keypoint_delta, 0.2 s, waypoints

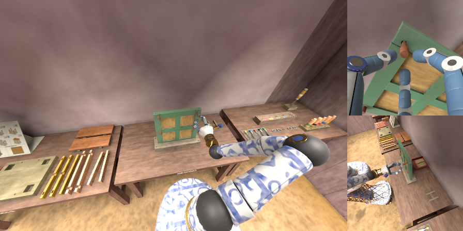R 184 564 566, -17 1 99, 0 100 0, 27, tips 0 -22 147, 19 10 146, -19 11 147. Base. Head -10 43. Camera 942, 0 68 73, 100 0 0

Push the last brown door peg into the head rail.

R499503512498493498498502500t500500500i500500500m500501499 B500500500
